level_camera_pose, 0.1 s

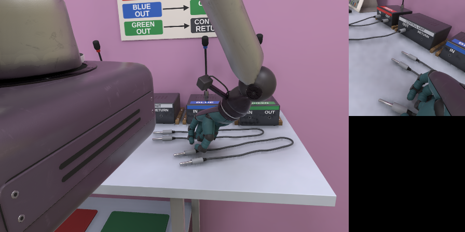R 35 311 657, -42 90 -13, -29 0 96, 12, tips 18 28 106, 18 66 107, 7 44 74, -10 41 66, -22 39 59. Base. Camera 328, -2 32 95, 100 5 0
R509578414458590487471500596012t500500500i500500500m500500500r500500500l500500500 B500500500

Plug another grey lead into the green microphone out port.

R507581414459590487471500596012
